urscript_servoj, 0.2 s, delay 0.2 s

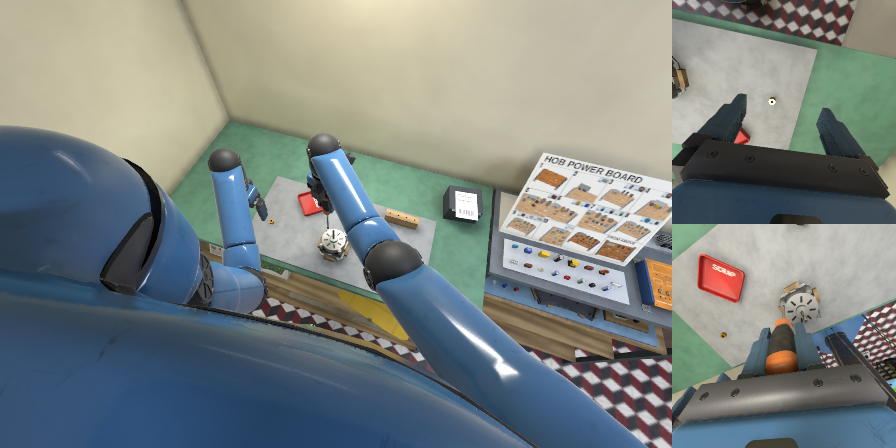R joints -48 51 43 0 -94 -121, 494 247 224, 0 -1 -100, -19 -98 1, 30. L joints 40 11 99 0 -109 -34, 400 480 165, 0 0 -100, -10 99 0, 94. Torso joints 803. Base. Head 25 60. Camera 89 28 912, 45 21 -87, 43 -90 0
servoj([-0.8435, 0.8846, 0.7424, -0.0055, -1.6342, -2.1096]) # right
rq_move(173) # right
servoj([0.6897, 0.1860, 1.7221, -0.0019, -1.9085, -0.5886]) # left
rq_move(0) # left
set_torso([0.803])
set_base([0.000, 0.000, 0.0000])
set_head([0.4405, 1.0529])

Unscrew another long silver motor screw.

servoj([-0.8442, 0.8744, 0.7835, -0.0052, -1.6639, -2.1972]) # right
rq_move(189) # right
servoj([0.6898, 0.1846, 1.7254, -0.0018, -1.9099, -0.5887]) # left
set_base([0.000, 0.000, -0.0004])
set_head([0.4384, 1.0529])
